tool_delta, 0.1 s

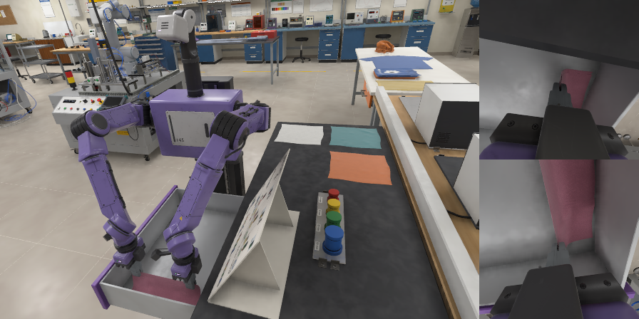R -408 784 640, 0 100 0, -28 0 -96, 2. L -214 784 581, 0 100 0, -28 0 -96, 2. Base. Camera 1502, -4 50 87, 100 7 0

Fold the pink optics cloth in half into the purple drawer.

R499482515500500500498 L500481515500500500502 B500500500
